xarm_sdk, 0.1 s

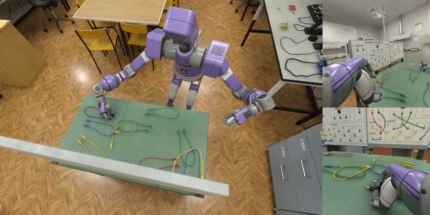R 527 -381 2, 0 57 -82, 97 20 14, 2, tips 17 34 106, 19 59 108, 6 44 74, -10 40 66. L 372 347 233, 21 -62 -75, -88 21 -42, 10, tips 18 -29 106, 17 -65 108, 6 -44 74, -10 -40 66. Base. Camera 825 204 1018, -43 -23 -87, -41 91 -4
right.set_servo_cartesian([527.2, -380.9, 1.7, 170.2, -33.6, 107.0])
right.set_gripper_position(20)
right.move_thumb(17.5, 33.9, 106.4)
right.move_index(18.6, 58.6, 107.8)
right.move_middle(6.3, 43.5, 74.1)
right.move_ring(-10.0, 40.0, 65.7)
left.set_servo_cartesian([372.4, 346.6, 233.2, -150.9, -30.5, -119.1])
left.set_gripper_position(90)
left.move_thumb(17.6, -29.1, 106.4)
left.move_index(17.5, -64.8, 107.9)
left.move_middle(5.9, -43.8, 73.9)
left.move_ring(-10.0, -40.3, 65.8)
base.move(0.0, 0.0, 0.0)

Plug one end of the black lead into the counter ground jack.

right.set_servo_cartesian([527.2, -380.9, -1.3, 170.5, -33.7, 106.8])
right.set_gripper_position(3)
right.move_thumb(17.4, 35.8, 106.4)
right.move_index(18.6, 53.6, 107.8)
right.move_middle(6.2, 43.4, 74.3)
right.move_ring(-10.0, 40.0, 65.8)
left.set_servo_cartesian([372.9, 346.2, 233.2, -150.9, -30.5, -119.1])
left.set_gripper_position(92)
left.move_thumb(17.6, -28.8, 106.6)
left.move_index(17.4, -64.2, 107.7)
left.move_middle(6.2, -43.4, 73.9)
left.move_ring(-10.0, -40.2, 65.8)
base.move(0.2, 0.0, 0.0)
